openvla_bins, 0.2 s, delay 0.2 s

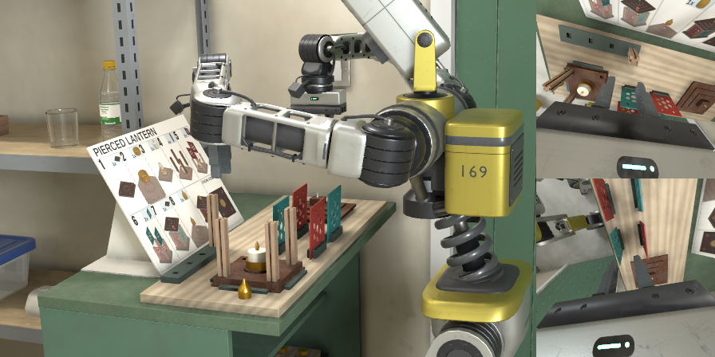R 111 -70 1892, 4 97 23, -93 -5 37, 29. L -97 -18 1813, 5 97 22, 38 -22 90, 37. Base. Camera 1440, -4 -97 -23

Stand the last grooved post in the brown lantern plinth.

128 128 128 128 128 128 67 126 139 132 128 128 128 85 128 128 128
